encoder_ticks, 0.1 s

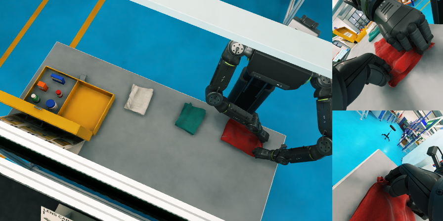R joints 34 7 -105 80 26 -28 10, 229 147 12, 0 5 -100, 3 100 5, 0, tips 13 37 102, 20 49 105, 5 48 104, -8 35 48, -18 35 43. L joints 68 34 -145 84 34 16 16, 332 158 12, -1 -6 -100, 2 100 -6, 0, tips 15 -38 101, 20 -50 105, 5 -46 103, -8 -35 48, -18 -35 43. Torso joints 916. Base. Camera 1040 -245 1894, -36 -10 -93, -41 91 6
2432,2130,854,2963,2348,1728,2162,0,13,37,102,20,49,105,5,48,104,-8,35,48,-18,35,43,2818,2433,398,3004,2431,2234,2228,0,15,-38,101,20,-50,105,5,-46,103,-8,-35,48,-18,-35,43,916,0,0,2048

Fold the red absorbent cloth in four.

2435,2134,856,2975,2346,1718,2164,0,15,51,95,18,41,101,4,41,101,-9,35,47,-18,34,43,2816,2448,416,3016,2378,2219,2268,0,15,-51,95,18,-41,101,4,-41,100,-9,-36,47,-18,-35,43,917,0,0,2048
